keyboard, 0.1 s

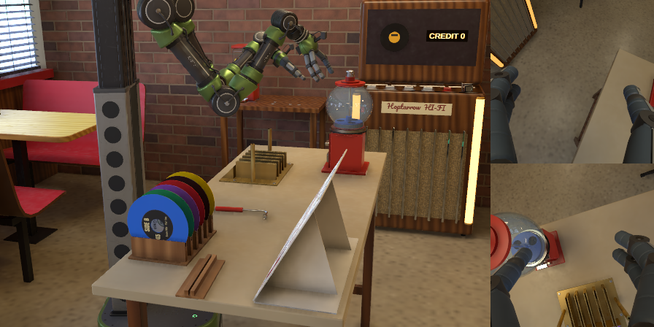R 278 289 2090, 50 84 -20, -47 6 -88, 100, tips 0 -59 145, 12 58 147, -12 57 146. L 241 378 2675, 74 67 8, 11 0 -99, 126, tips 0 74 145, 12 -72 147, -12 -72 147. Base. Camera 690, 0 28 96, 100 2 0

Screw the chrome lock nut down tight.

R> a7 f7 s12 q2 l1
